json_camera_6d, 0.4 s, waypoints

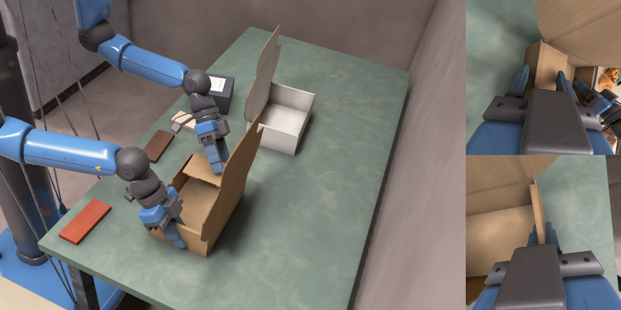R -120 197 1044, 42 80 43, -38 59 -71, 13. L -28 30 1167, 29 96 5, -29 14 -95, 56. Base. Camera 888, 9 -73 -67
{"right": {"position": [-0.120, 0.197, 1.044], "rotation": [0.822, -0.134, -0.554, -0.384, 0.589, -0.711], "gripper": 0.013}, "left": {"position": [-0.028, 0.030, 1.167], "rotation": [0.912, -0.260, -0.318, -0.289, 0.141, -0.947], "gripper": 0.056}, "base": [0.000, 0.000, 0.000]}

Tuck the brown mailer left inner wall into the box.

{"right": {"position": [-0.120, 0.199, 1.047], "rotation": [0.824, -0.137, -0.550, -0.377, 0.593, -0.712], "gripper": 0.004}, "left": {"position": [-0.030, 0.040, 1.173], "rotation": [0.870, -0.234, -0.433, -0.344, 0.339, -0.875], "gripper": 0.040}, "base": [0.000, 0.000, 0.000]}
